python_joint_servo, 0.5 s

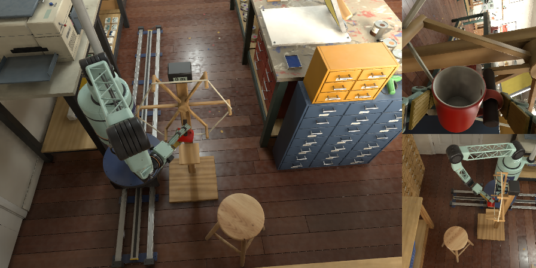R joints 65 69 130 -113 -69 -93, 442 -192 836, 58 79 -21, 33 1 94, 113. Torso joints 151. Camera 539 -1071 2117, 0 56 -83, 100 -4 -3
arm.servo_j([1.129, 1.210, 2.277, -1.971, -1.204, -1.631])
arm.gripper.move(0.113)
torso.move(0.151)

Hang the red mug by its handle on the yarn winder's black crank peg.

arm.servo_j([1.129, 1.212, 2.276, -1.969, -1.204, -1.633])
arm.gripper.move(0.142)
